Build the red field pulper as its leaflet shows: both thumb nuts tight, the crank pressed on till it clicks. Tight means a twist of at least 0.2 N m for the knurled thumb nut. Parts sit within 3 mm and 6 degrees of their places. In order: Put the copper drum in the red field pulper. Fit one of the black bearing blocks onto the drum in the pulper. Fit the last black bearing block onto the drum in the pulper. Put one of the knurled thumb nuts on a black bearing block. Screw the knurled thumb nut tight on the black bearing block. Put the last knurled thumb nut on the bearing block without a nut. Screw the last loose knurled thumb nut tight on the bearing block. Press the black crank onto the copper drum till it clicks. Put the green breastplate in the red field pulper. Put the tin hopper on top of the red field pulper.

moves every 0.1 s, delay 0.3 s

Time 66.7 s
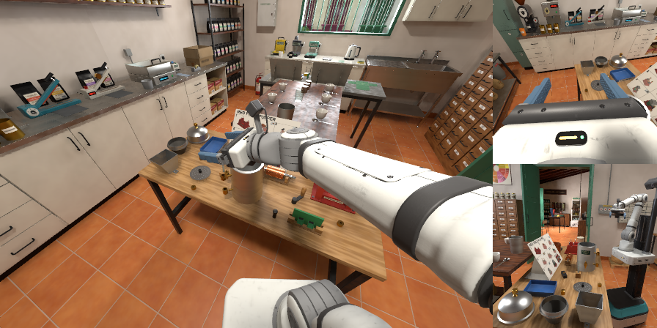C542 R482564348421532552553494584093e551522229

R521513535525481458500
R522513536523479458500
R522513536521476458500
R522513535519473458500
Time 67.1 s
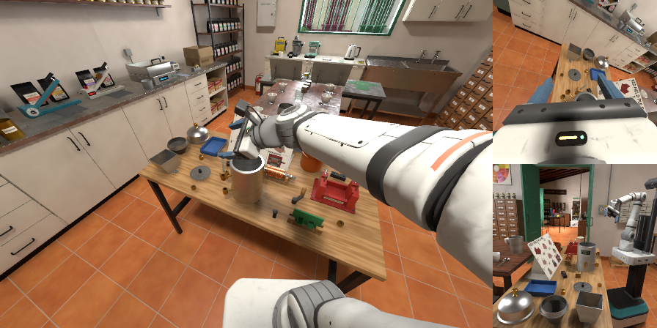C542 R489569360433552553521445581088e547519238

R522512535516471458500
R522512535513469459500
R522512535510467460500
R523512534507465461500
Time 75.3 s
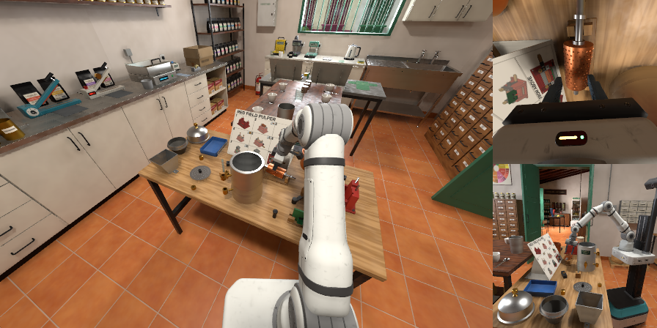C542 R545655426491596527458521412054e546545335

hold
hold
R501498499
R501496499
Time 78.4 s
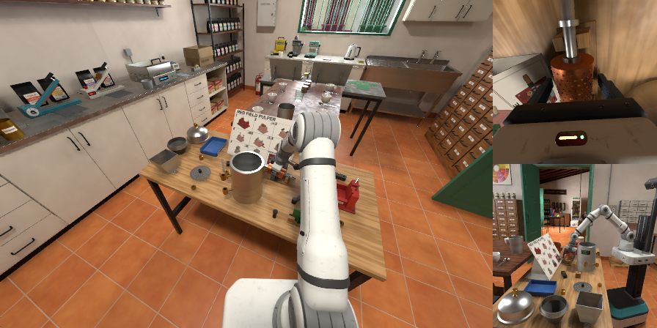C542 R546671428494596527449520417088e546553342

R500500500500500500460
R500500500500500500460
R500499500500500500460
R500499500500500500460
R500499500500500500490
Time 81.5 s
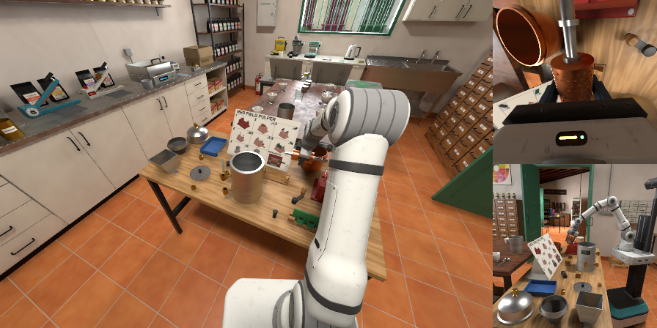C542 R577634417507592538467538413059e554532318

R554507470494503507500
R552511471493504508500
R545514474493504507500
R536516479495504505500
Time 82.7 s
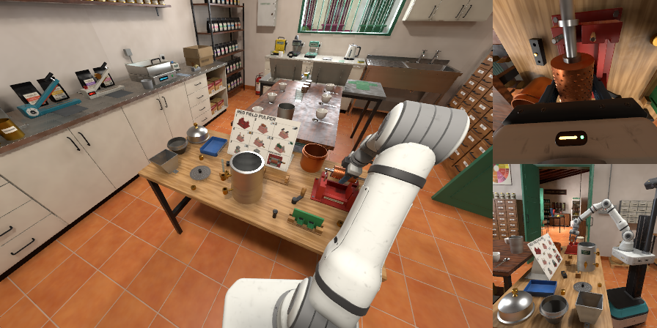C542 R620646394496597525459521411059e577538316

R500498499
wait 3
R500500500
R500503500
R499507500
R499511500
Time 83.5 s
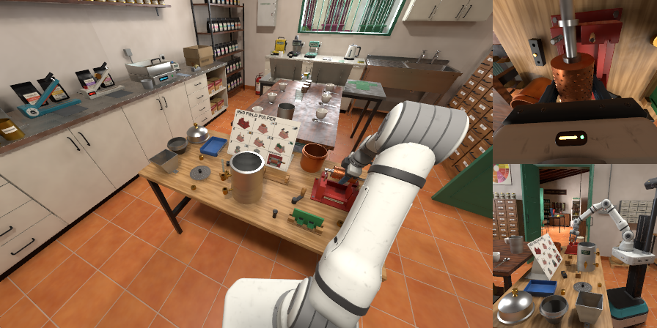C542 R620646394496597525459521411059e578538316

R500514501
R500515501
R500514501
R499512500
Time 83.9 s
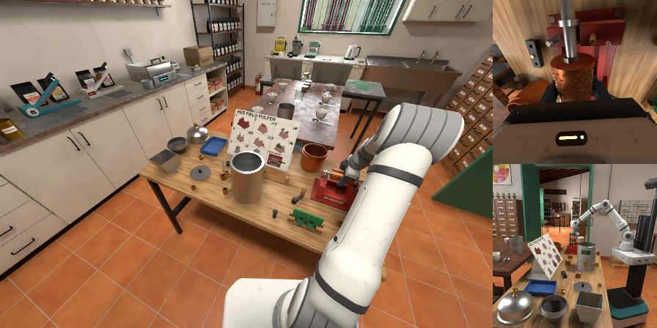C542 R620651394496597525459521411059e578539317

R499510499
R500508499
R500506499
R500505499
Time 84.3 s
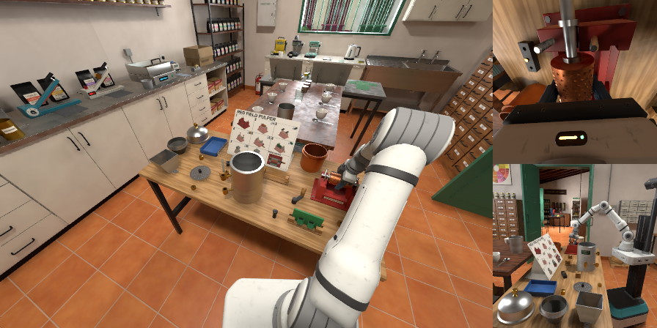C542 R619657395496597525459521411059e580542320

R500503499
R500501499
hold
hold
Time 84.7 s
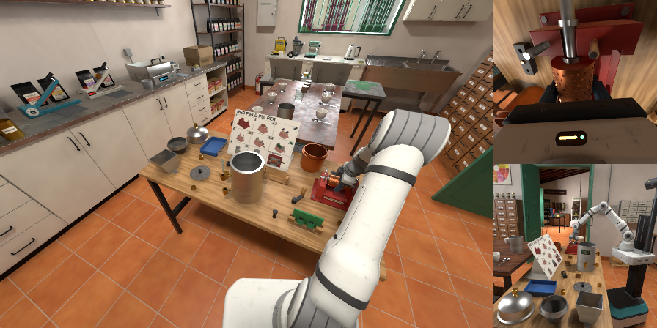C542 R619661395496597525459521411059e581544322

R500501500500500500517
hold
hold
hold
hold
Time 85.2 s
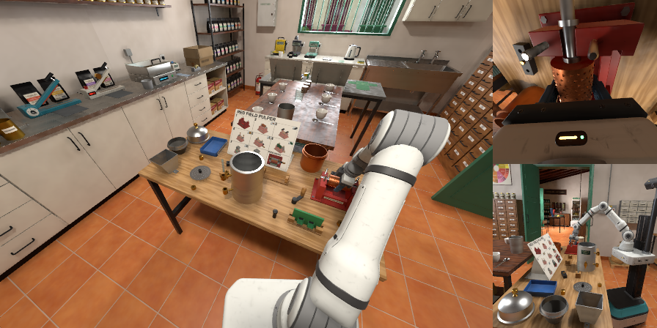C542 R620661395496597525459521411060e581544322

hold
R500497499
R500493498
R500484496500500499500
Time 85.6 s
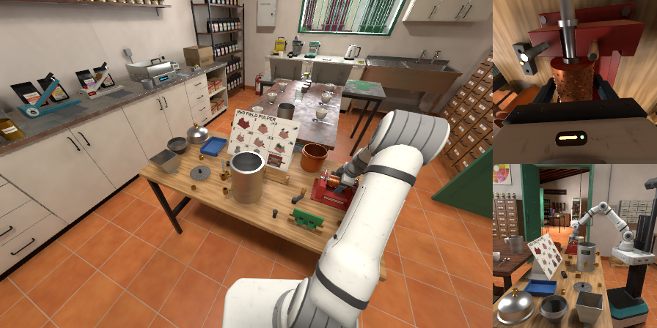C542 R620661395496597525459521411076e581544322

R501474495501499498500
R502462495501498497500
R502452495502497495500
R502446498503496492500
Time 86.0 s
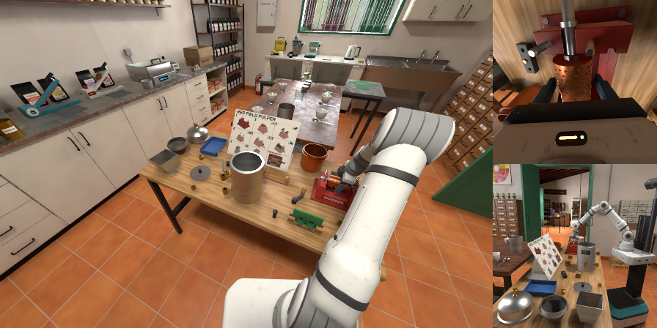C542 R620657394497597525459522411076e580542320

R502442499503495490500
R502441501503494489500
R503441502503494489500
R503445501502494490500
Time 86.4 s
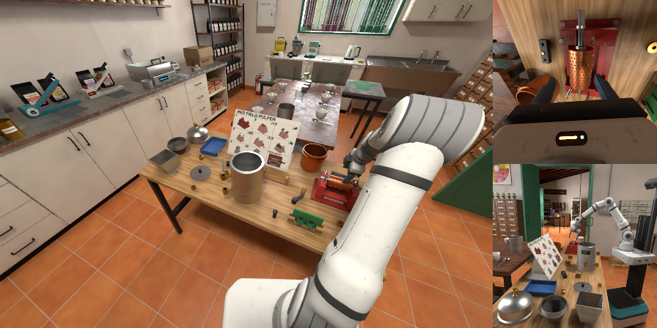C542 R620636393505596529466528410076e574533311

R503452501502495491500
R501464501502496492500
R501475501501498495500
R500486501500499497500
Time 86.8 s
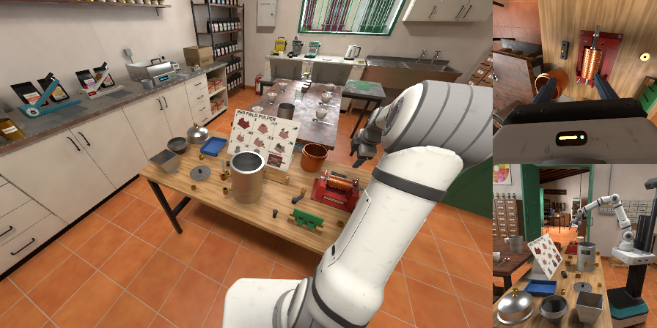C542 R622612393517593533479536409076e565525301

hold
R500499500
hold
hold
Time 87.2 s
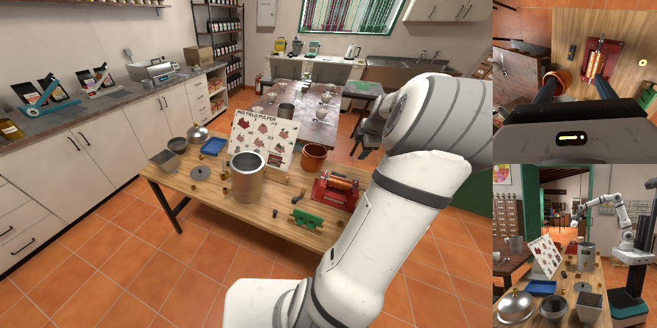C542 R622602393522591535484539409076e562523297

B500500502
B500500509
B500500520
R499500500 B500500535
B500500549
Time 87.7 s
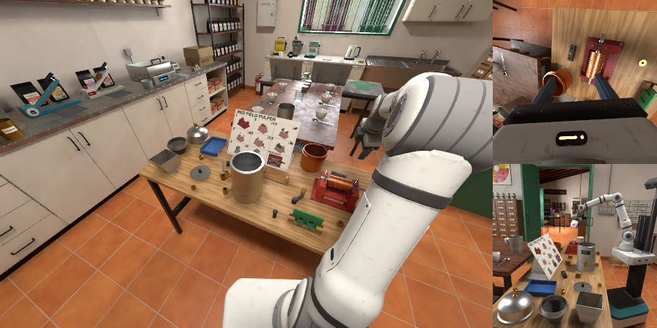C542 R622602393522591535484539409076e562523297

R499500501 B500501562
R499500501 B500501574
B501502586
B501503596
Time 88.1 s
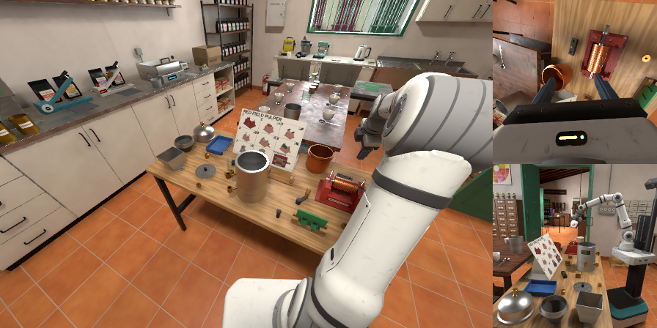C542 R622602393522591535484539409076e562523297

R499501500 B500504604
R499500499 B501505610
B501507613
R499500502500499500500 B500506617
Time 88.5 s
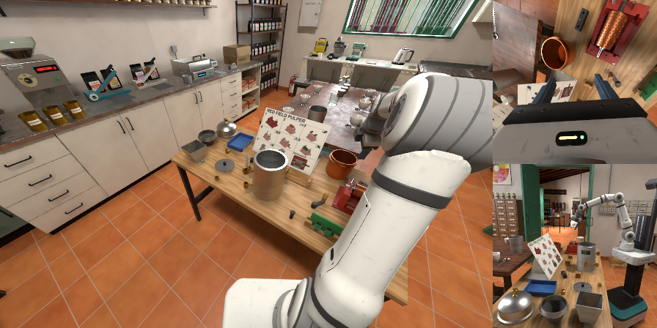C542 R621603393522591535484538409076e562523297

R502499498 B500509618
B504513608
B502511599
B500510596
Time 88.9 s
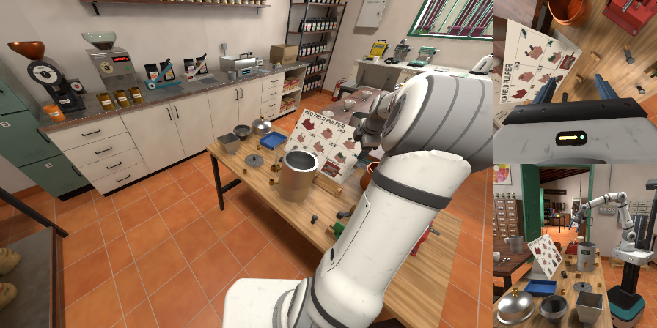C542 R621603393522591535484538409076e561523297

R503498496 B503516579
B501515569
R504501498 B499514566
R504498496 B499518552
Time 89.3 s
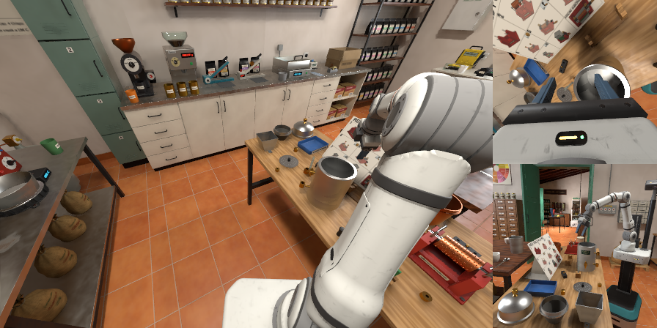C541 R620602394522591535484539409076e560523299

R497501503 B498519543
R501500499500501500500 B497519538
R502499497 B497520523
B498521512
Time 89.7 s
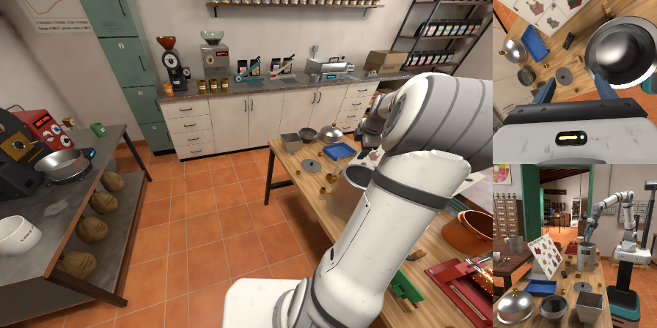C542 R621602393522591535485539409076e562523297

R501500499 B505521508
B516521501
B526520491
R502502502 B533519484
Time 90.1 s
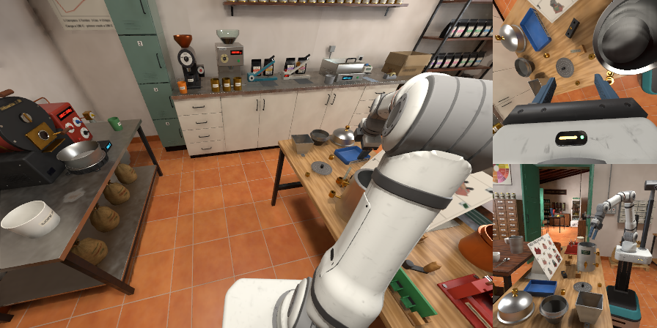C542 R621603393522591535484539409076e562523297

B537518483
B538518482
B537517482
B532517482
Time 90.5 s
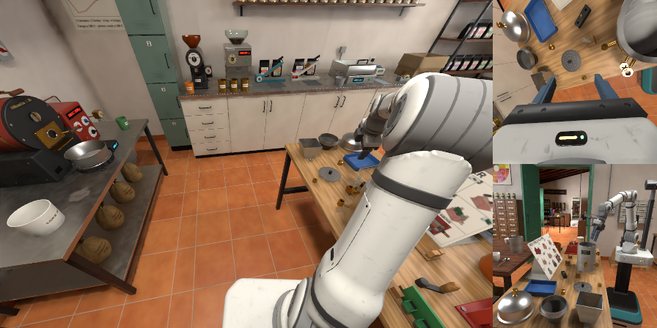C542 R622603393522591535484539409076e562523297

R500499499 B523516482
B512516481
B503517479
B499516477
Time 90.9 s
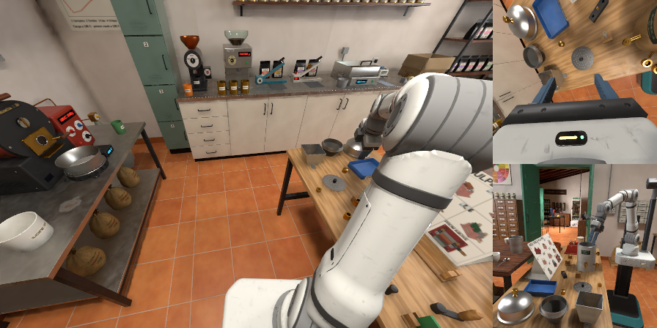C542 R622603393522591535484538409076e562523296

B497516477
B496515473
B496515468
B497514463
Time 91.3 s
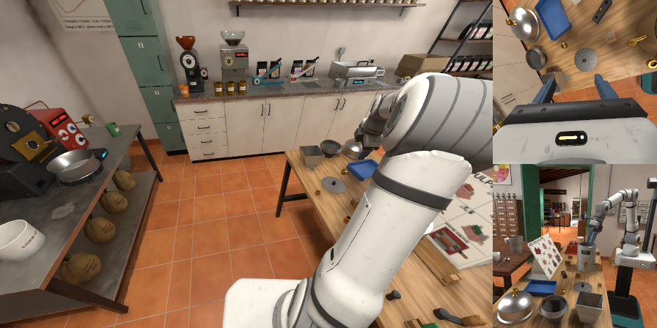C542 R622602393522591535484539409076e562523297

B497514455
R501500500 B497514445
B497513438
R501500499 B498512432
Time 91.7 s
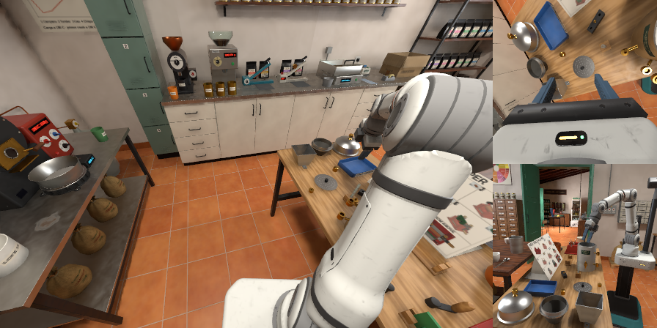C542 R622602393522591535484539409076e562523297

B498511424
B497511414
R501499499 B497509407
B498507401
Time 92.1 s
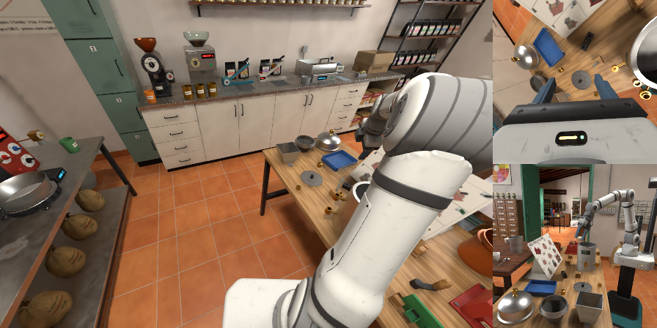C542 R622602393522591535484539409076e562523297

B499506395
R500501500 B498506390
B499504387
R501500500500501500500 B500502383
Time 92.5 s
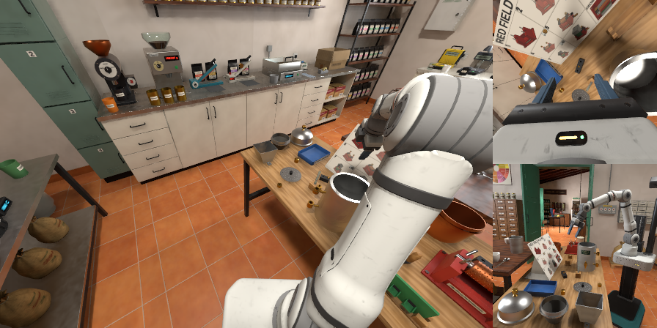C542 R623602393522591535484539409076e562523297

B499502377
B501500372
R500498499 B504496377
B501499378
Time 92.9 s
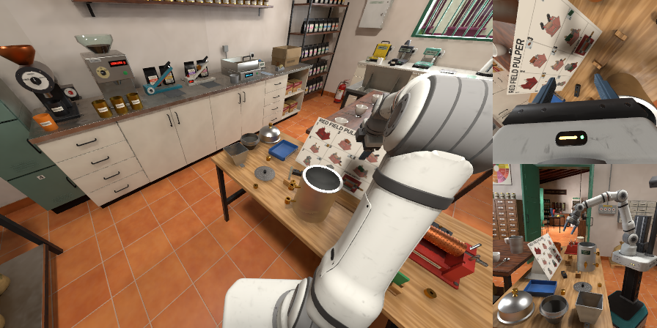C542 R622603392522591535483538409076e561523296

B498500382
B501492397
B501491394
B499494390
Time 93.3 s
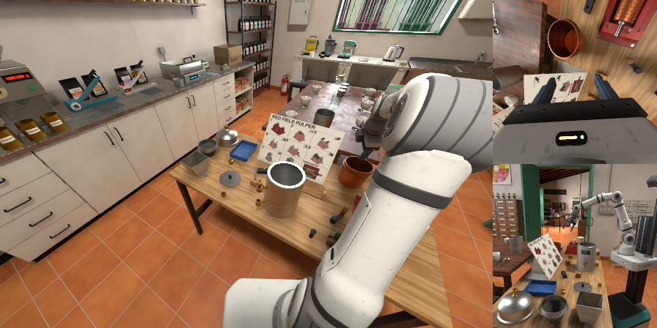C542 R622604392522592534483538409076e561523296

B502489392
B503485399
B498490402
B499487403
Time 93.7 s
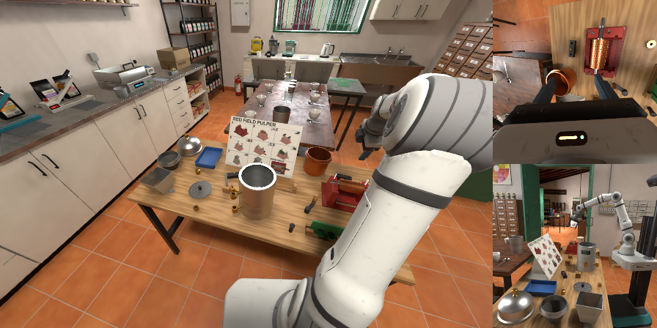C541 R623602393523591535483539409076e563523297

B501481420
B499484425
R495497498 B497484423
R497495497 B500480432
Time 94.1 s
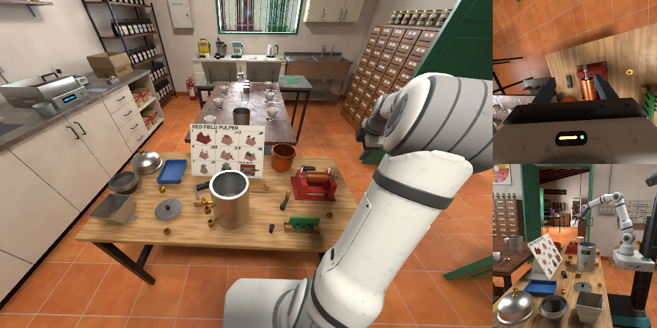C541 R623600393523591535483540410076e564523298

B499479433
B498480431
B500477437
B501476443
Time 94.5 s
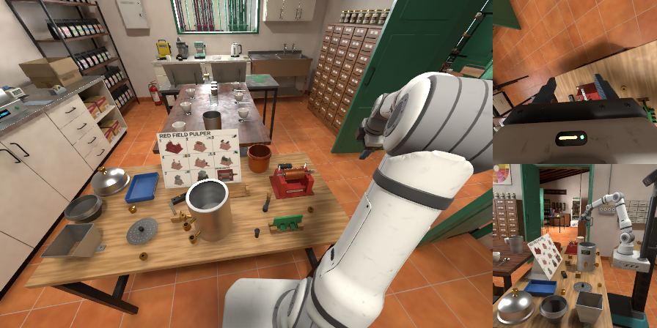C542 R622602393523591535483539409076e562523297

B502476446
B504475452
R499499500 B505474464
R500502503500499501500 B504475477
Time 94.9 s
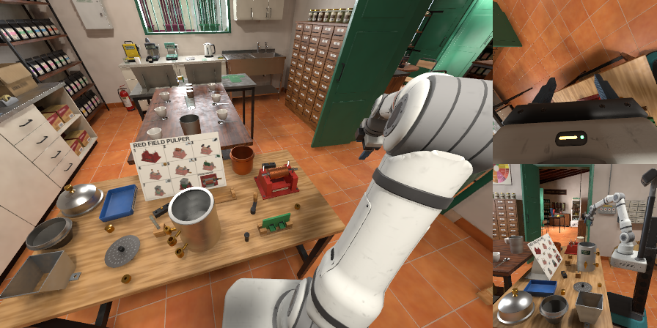C542 R622603393522591534483538409076e561523296

B504475485
hold
hold
R499500500
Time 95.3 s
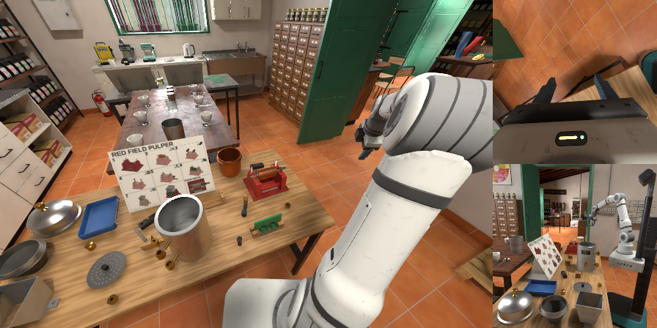C542 R622603393522591535484539409076e562523296

R499499499
hold
hold
hold
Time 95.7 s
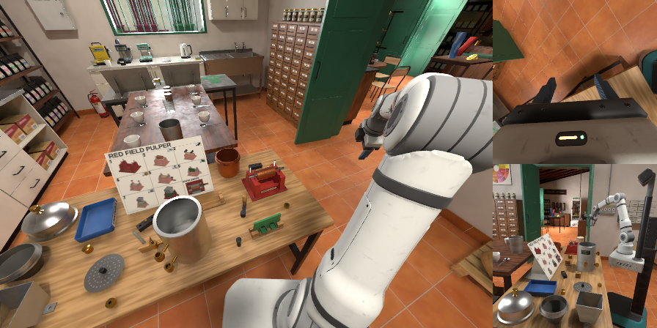C542 R622602393522591535484539409076e562523297

R495502503501501501530 B500500500
R488505507501503502500
R478509512502505504500
R467513521503507505500
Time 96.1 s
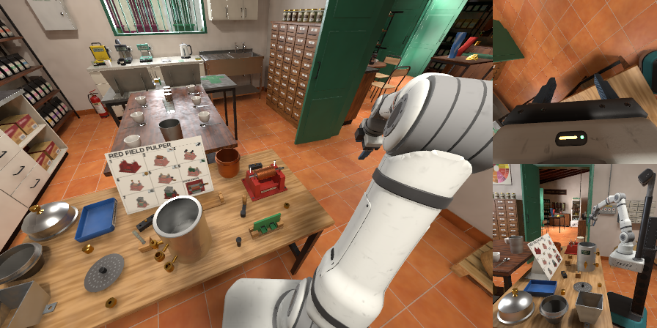C542 R622603393522591535484539409076e562523297

R458518527503509507500
R452518529504511508500
R450520530504512509500
R450521531504511509500
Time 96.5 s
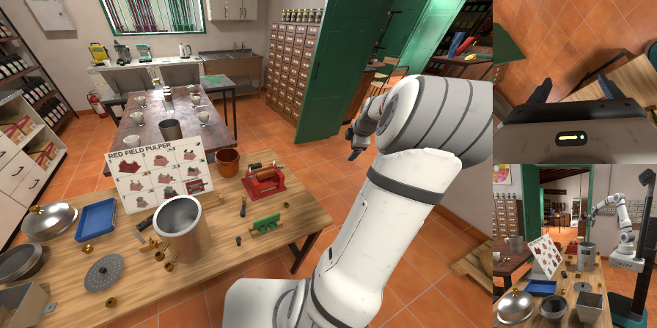C542 R613606398519591536475540412096e560524299

R451520530504511509500
R450520530504512510500
R450521529502512510500
R450521528500512509500
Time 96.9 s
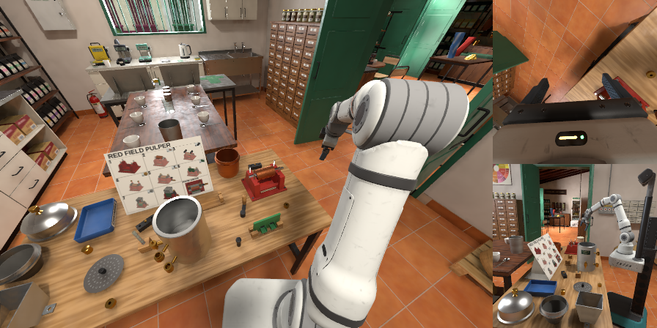C542 R592615411514591538456541420106e556526307

R449521526497513509500
R448521524494514509500
R448522522491515508500
R448523521489516507500
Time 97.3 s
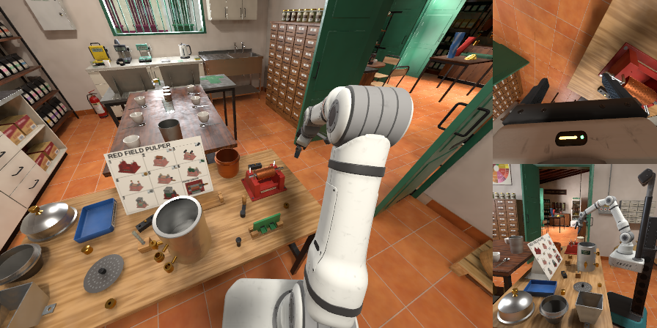C542 R571624424509592539438536431106e551531318

R448522521488516506500
R448522521489516506500
R449522520489516505500
R451523519489516504500
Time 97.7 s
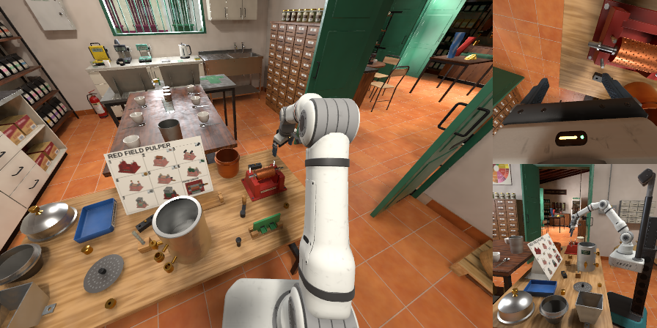C542 R549633434505596526420520443106e543542332

R458525516490513503500
R467527512493510502500
R479525508496507501500
R489523504498504501500
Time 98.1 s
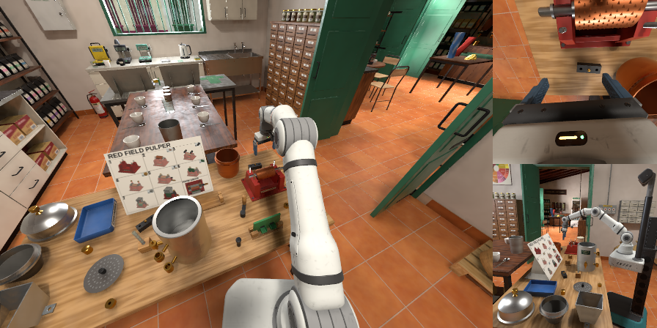C542 R527643442502600508408505462106e534561348

R496517502
R500511500
R500505500
hold
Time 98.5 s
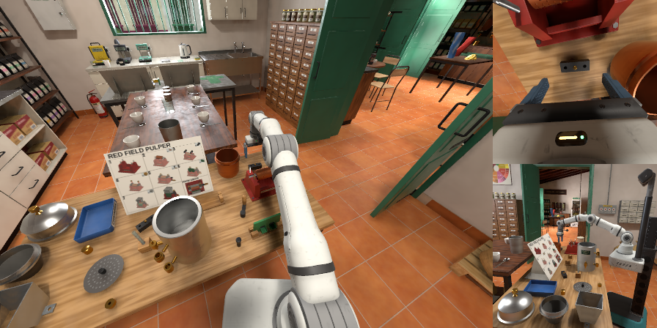C542 R517654446501600500404501473106e529577356

hold
hold
hold
R501503500
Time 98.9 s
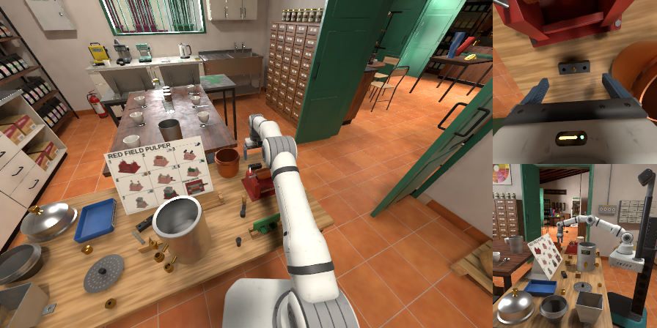C542 R517657446500600500404500473106e529579356

R501509499
R501517499
R501524499
R501529500
R501530500500499501500
R501526499
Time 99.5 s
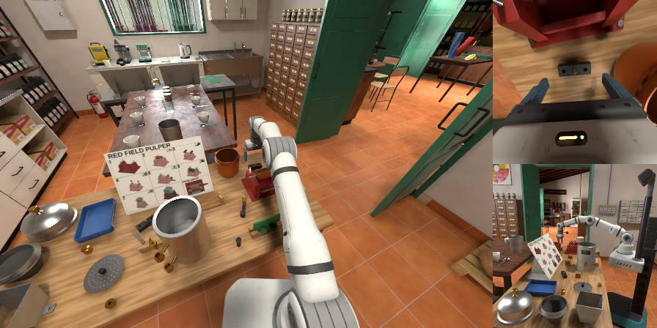C542 R517661446500600500404500473106e529580357

R500520499500500500500
R500512500
R499507500
hold
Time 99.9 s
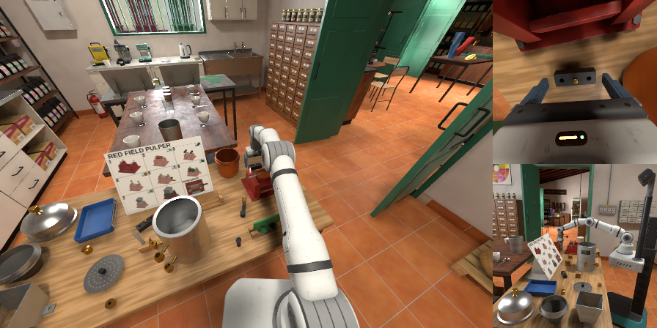C542 R518673446500600500404500472106e529585358

hold
R500499500
hold
hold
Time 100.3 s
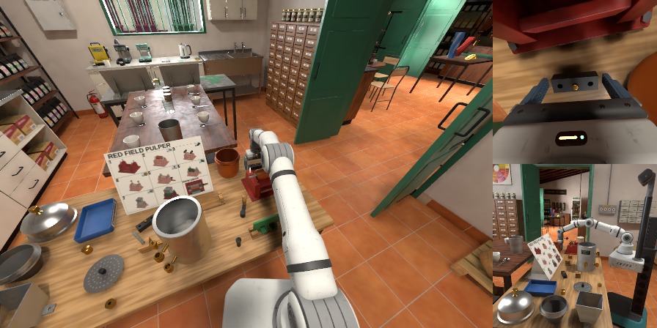C542 R517677446500600500404500472106e529587359

R500500500500500500460
R500500500500500500460
R500500500500500500460
R500499500500500500460
R500499499500500500460
R500500499500500500460
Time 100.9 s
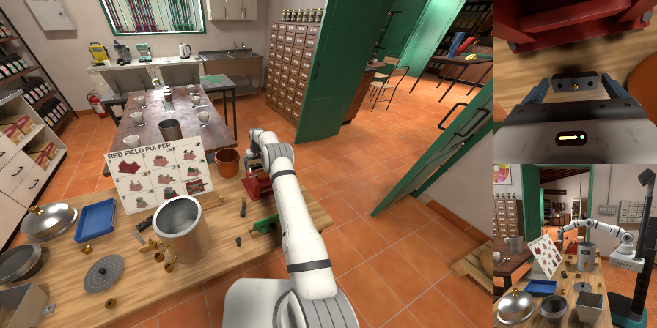C542 R517677446500600500404500472100e529587359

R500500500500500500490
R500500500500500500490
R500496500500500500490
R500491500
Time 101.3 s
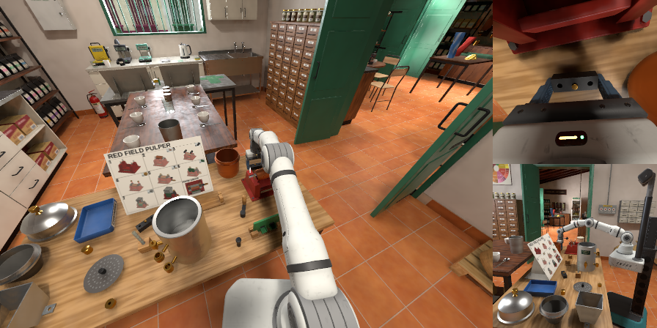C542 R517676446500600500404500472082e529587359

R500482500
R500473500
R500472499
R500477500
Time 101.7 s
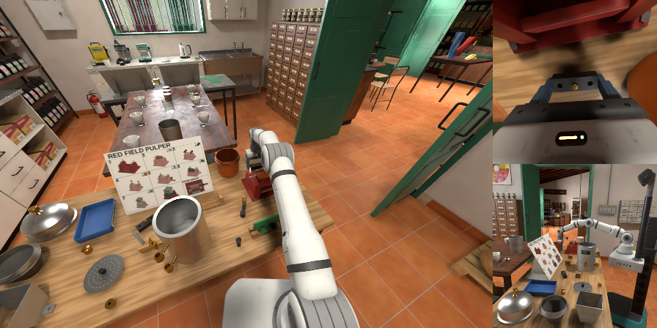C542 R517675446500600499404500472082e529587359

R501486499
R500493500
R500497500
hold
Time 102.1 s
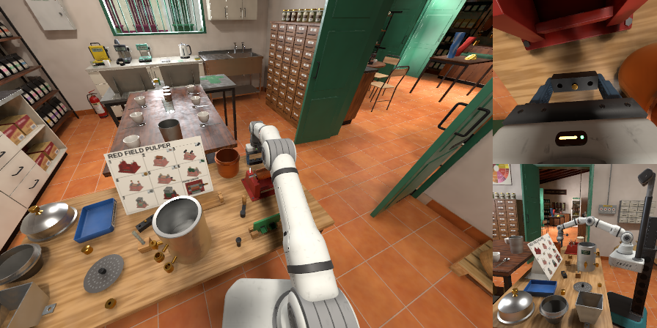C542 R517665446500600500404500472082e529582357

hold
R500492500
R500485499
R500475496500503500500
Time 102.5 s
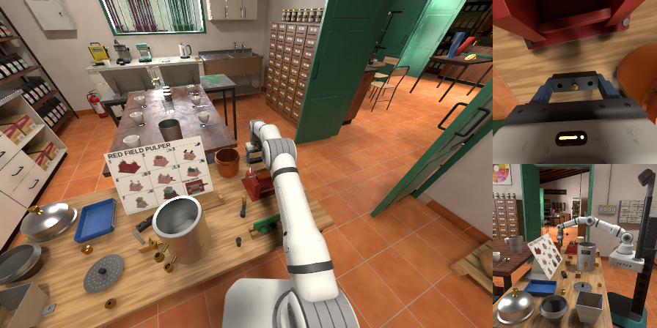C542 R518664446500600499404500472082e529581357

R499468491500508500500
R497463483501517500500
R496462473500527500500
R495466462500537500500
